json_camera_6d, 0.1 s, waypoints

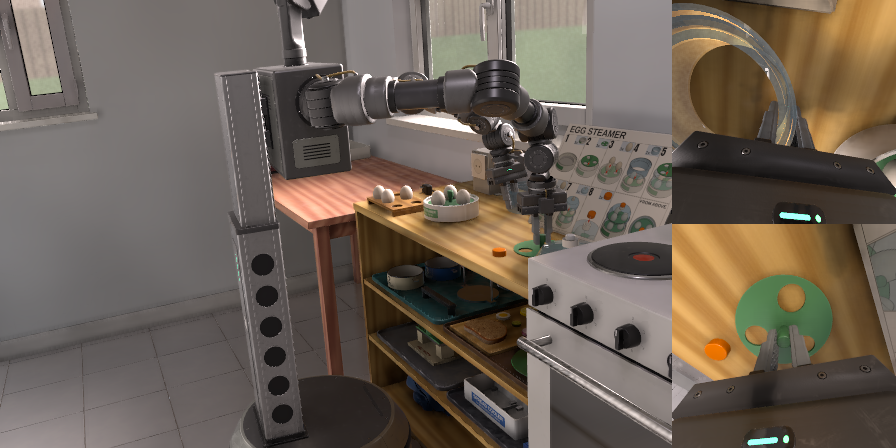R 515 37 1632, 9 96 27, 100 -10 -1, 16. L 536 -60 1977, 23 97 10, -94 25 -23, 16. Base. Camera 557, -9 -96 -27
{"right": {"position": [0.515, 0.037, 1.632], "rotation": [-0.019, -0.268, 0.963, 0.995, -0.096, -0.007], "gripper": 0.016}, "left": {"position": [0.536, -0.060, 1.977], "rotation": [0.247, 0.035, -0.968, -0.940, 0.251, -0.231], "gripper": 0.016}, "base": [0.000, 0.000, 0.000]}

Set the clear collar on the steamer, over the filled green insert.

{"right": {"position": [0.516, 0.037, 1.631], "rotation": [-0.019, -0.271, 0.962, 0.996, -0.091, -0.006], "gripper": 0.013}, "left": {"position": [0.518, -0.096, 1.962], "rotation": [0.346, 0.028, -0.938, -0.907, 0.264, -0.327], "gripper": 0.012}, "base": [0.000, 0.000, -0.001]}
